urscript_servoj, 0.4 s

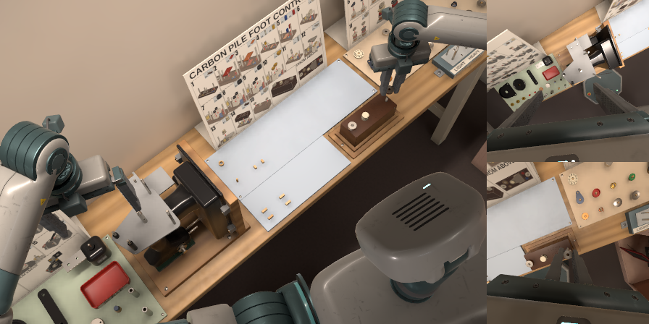R joints 85 51 -82 111 -92 95 -110, 566 -277 116, 0 0 -100, -18 -98 0, 22. L joints 163 74 -123 117 -55 115 -134, 361 450 400, 0 0 -100, 0 -100 0, 128. Torso joints 621. Base. Camera -54 238 1260, 44 -7 -90, -33 -94 -9
servoj([1.4849, 0.8865, -1.4300, 1.9344, -1.5972, 1.6574, -1.9175]) # right
rq_move(212) # right
servoj([2.8448, 1.2885, -2.1483, 2.0455, -0.9663, 2.0036, -2.3469]) # left
rq_move(0) # left
set_torso([0.621])
set_base([0.000, 0.000, 0.0000])

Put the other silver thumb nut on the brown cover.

servoj([1.4457, 0.8902, -1.4434, 1.9408, -1.6349, 1.6249, -1.9161]) # right
rq_move(255) # right
set_base([0.000, 0.000, 0.0002])
